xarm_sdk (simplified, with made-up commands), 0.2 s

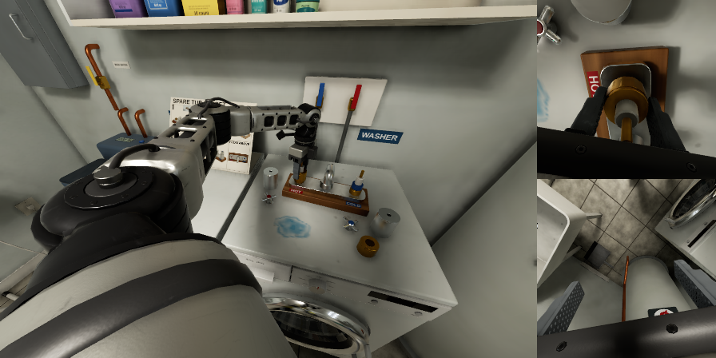R 359 -310 420, 0 0 -100, 0 100 0, 110. L 500 445 85, 0 0 -100, 95 30 0, 48. Base. Head 55 38. Camera 90 70 473, 46 64 -61, 82 -58 0
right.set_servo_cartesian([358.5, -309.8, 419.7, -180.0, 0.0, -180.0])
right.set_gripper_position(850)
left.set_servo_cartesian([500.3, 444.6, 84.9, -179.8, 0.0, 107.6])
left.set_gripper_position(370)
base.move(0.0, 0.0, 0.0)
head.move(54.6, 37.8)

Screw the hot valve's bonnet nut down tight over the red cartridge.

right.set_servo_cartesian([358.4, -309.8, 419.9, -180.0, 0.0, -180.0])
left.set_servo_cartesian([500.1, 444.5, 85.1, -179.8, 0.0, 81.9])
left.set_gripper_position(293)
